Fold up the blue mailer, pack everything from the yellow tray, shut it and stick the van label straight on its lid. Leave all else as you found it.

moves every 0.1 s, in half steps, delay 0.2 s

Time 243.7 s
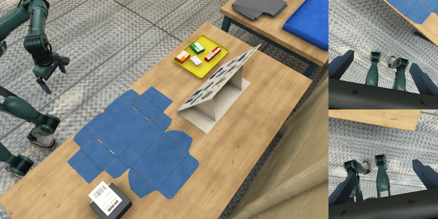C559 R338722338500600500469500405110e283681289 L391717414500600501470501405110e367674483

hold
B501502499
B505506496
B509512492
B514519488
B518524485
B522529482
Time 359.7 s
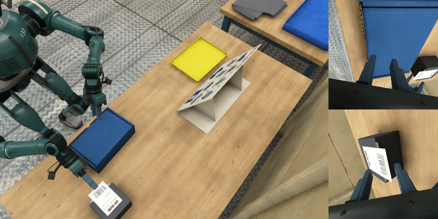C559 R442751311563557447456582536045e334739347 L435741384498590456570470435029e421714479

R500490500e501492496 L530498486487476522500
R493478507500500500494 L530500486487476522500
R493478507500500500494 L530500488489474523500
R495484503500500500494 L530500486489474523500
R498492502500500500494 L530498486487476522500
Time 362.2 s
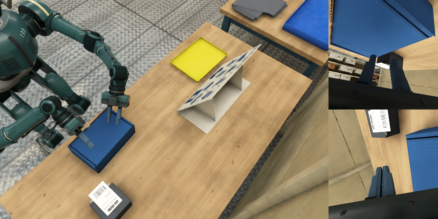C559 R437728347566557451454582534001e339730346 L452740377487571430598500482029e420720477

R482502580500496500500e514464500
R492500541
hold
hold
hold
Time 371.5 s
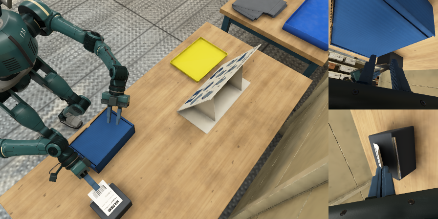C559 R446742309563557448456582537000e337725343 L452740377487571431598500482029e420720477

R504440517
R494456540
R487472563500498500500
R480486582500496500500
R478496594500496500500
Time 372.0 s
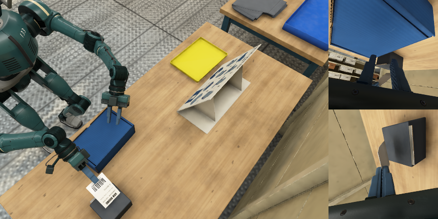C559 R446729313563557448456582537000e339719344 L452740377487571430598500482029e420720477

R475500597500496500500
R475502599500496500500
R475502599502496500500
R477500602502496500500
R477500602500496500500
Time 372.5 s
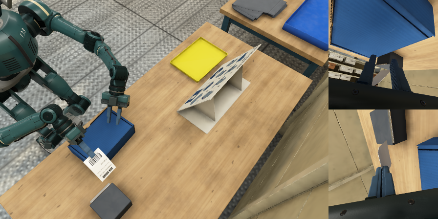C559 R439728338565557450455582535000e336720342 L452740377487571430598500482029e420720477

R477500602500496500500
R475502601502496500500
R476500593
R485500558
R496500524
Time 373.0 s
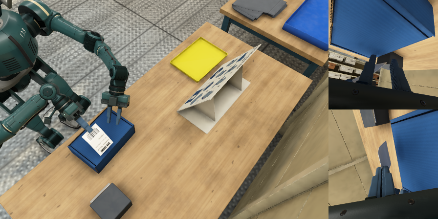C559 R433728363567557453454582533000e340722345 L452740377487571431598500482029e420720477

hold
hold
R507520491
R512538486
R510540487
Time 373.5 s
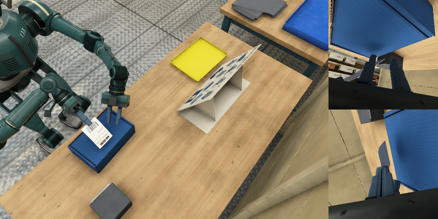C559 R432728369567557453453582533000e343722347 L452740377487571430598500482029e420720477

R505528497
R493524505
R484528510
R480534513
R480538515
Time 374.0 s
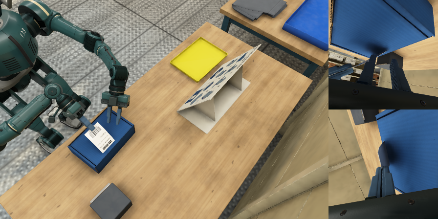C559 R433737367567558453453582534000e341726346 L452740377487571430598500482029e420720477

R482540513
R484536512
R489530508
R493520505
R496512501
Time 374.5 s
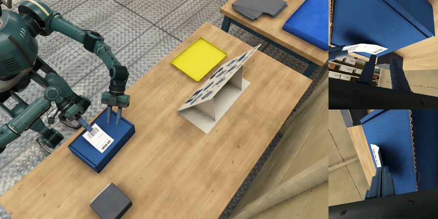C559 R428746371567557453453582534000e338730346 L452740377487571430598500482029e420720477

hold
hold
hold
L473510464
L446522429
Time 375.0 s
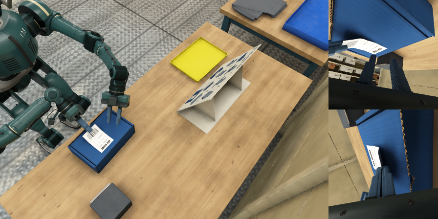C559 R427748371567557453453582534001e337732346 L452740377487571430598500482029e420720477

L430540413
L442552427e463510450
L464556454e474514468
L487548482
L500530500
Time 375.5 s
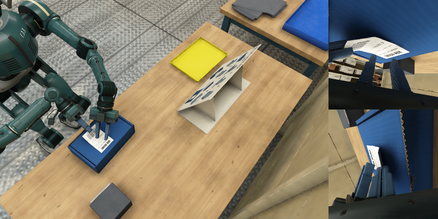C559 R427748371567558453453582534000e337732346 L440749361487571431598500482029e413721466

R500496502498500500497
hold
R502492500498498498514
hold
R502492500
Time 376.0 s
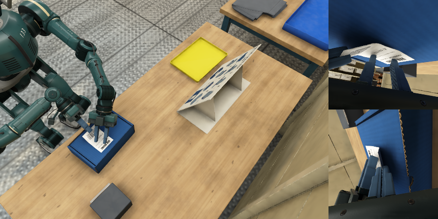C559 R427749371566558452453581533000e337732346 L439752360487569429598500482028e412723465

R500496502500500500500
R497498504
R485490516e503484496
R469474530e505460491 L502514502
R460460535e506438487 L499500504
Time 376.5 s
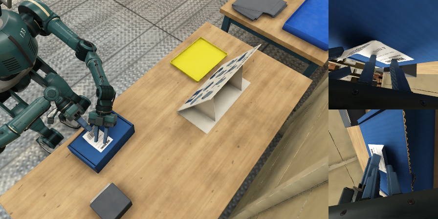C559 R427747372567557453453582533015e338732346 L439752360488570429598499482028e412724465

R459452530e506432489 L495484507
R459444530502500500500e503426490 L475476521
R461444529e501426492 L452480535
R477464519e504448499 L459504530
R493486507 L480520515
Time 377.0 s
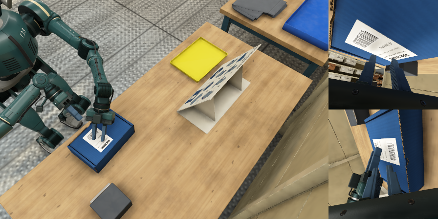C559 R416735380567557453454582533015e339717343 L435749362488571430598500482029e414723467

L495528503
R500498498 L500522500
L500516500
hold
hold
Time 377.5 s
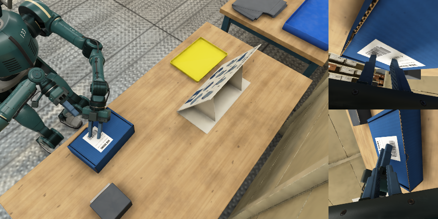C559 R414732381567557453453582533015e339710343 L431753365488570430598500483029e417729474

hold
R489494482500500500540 L506484501
R477486464500500500540 L513454506502500502540
R469480453500500500539 L529436523500500500540
R468480455 L542442545500500500540e522466526
R470482455 L553448554500500500532
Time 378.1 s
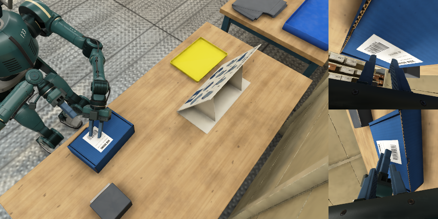C559 R412731378567557453453582533030e335710341 L433749366487571430598500482029e417727474

R468482457 L551448554
R468484455 L549450554
R472482457 L551448554
R482490473498500500500 L551450554
L547452549
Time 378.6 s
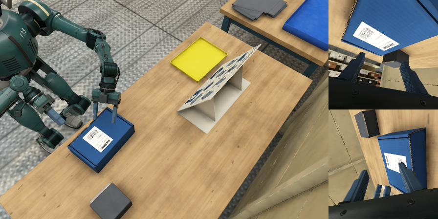C559 R403726366567558453453582533060e320708335 L445734379488570430598500483070e422720482

L531472533
R500500500 L512488512
hold
hold
hold
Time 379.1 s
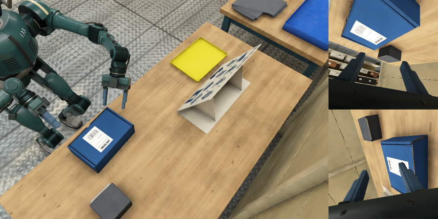C559 R401725363567557453453582533060e316708333 L454725389488570430598500483070e424715486

hold
hold
hold
hold
hold
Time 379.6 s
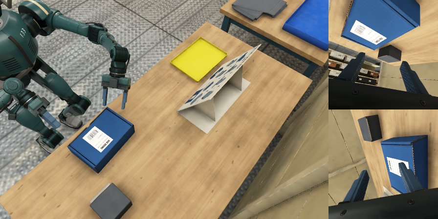C559 R401725363567557453453582533060e316708333 L454725389488571430598500483070e424715486

hold
hold
hold
hold
hold
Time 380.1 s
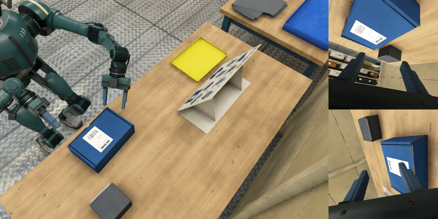C559 R401725363567557453453582533060e316708333 L454725389488571430598500482070e424715486

done
